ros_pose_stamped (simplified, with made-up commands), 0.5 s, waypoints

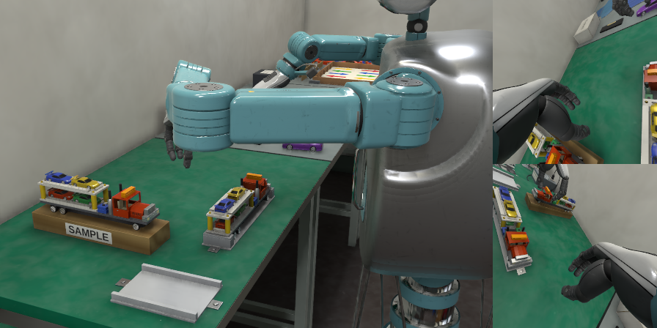R 470 -254 169, 0 0 -100, 87 50 0, 31, tips 15 24 124, 23 70 126, 6 70 126. L 555 67 163, -1 1 -100, -77 64 1, 45, tips 15 -17 124, 24 -77 126, 7 -77 126. Base. Camera 7 1089 589, 33 -87 -36, -93 -36 1
right_pose: {position: {x: 0.4696, y: -0.2538, z: 0.1687}, orientation: {x: -0.501, y: -0.865, z: -0.002, w: 0.002}}
right_gripper: {position: 0.0311}
right_thumb: {thumb_x: 0.0152, thumb_y: 0.0239, thumb_z: 0.1244}
right_index: {index_x: 0.0235, index_y: 0.0698, index_z: 0.1255}
right_middle: {middle_x: 0.0061, middle_y: 0.0703, middle_z: 0.1258}
left_pose: {position: {x: 0.5547, y: 0.0675, z: 0.1632}, orientation: {x: 0.427, y: -0.904, z: -0.005, w: 0.005}}
left_gripper: {position: 0.0451}
left_thumb: {thumb_x: 0.0145, thumb_y: -0.0169, thumb_z: 0.1244}
left_index: {index_x: 0.0240, index_y: -0.0771, index_z: 0.1257}
left_middle: {middle_x: 0.0066, middle_y: -0.0771, middle_z: 0.1256}
base: {forward: 0.0000, left: 0.0000, turn_left: 0.000}

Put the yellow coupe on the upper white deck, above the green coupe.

right_pose: {position: {x: 0.4696, y: -0.2539, z: 0.1688}, orientation: {x: -0.501, y: -0.865, z: -0.002, w: 0.002}}
right_thumb: {thumb_x: 0.0152, thumb_y: 0.0240, thumb_z: 0.1244}
right_index: {index_x: 0.0234, index_y: 0.0698, index_z: 0.1255}
right_middle: {middle_x: 0.0061, middle_y: 0.0704, middle_z: 0.1257}
left_pose: {position: {x: 0.5815, y: 0.0766, z: 0.1636}, orientation: {x: 0.347, y: -0.938, z: 0.001, w: -0.001}}
left_gripper: {position: 0.0458}
left_thumb: {thumb_x: 0.0147, thumb_y: -0.0166, thumb_z: 0.1244}
left_index: {index_x: 0.0240, index_y: -0.0765, index_z: 0.1257}
left_middle: {middle_x: 0.0066, middle_y: -0.0773, middle_z: 0.1256}
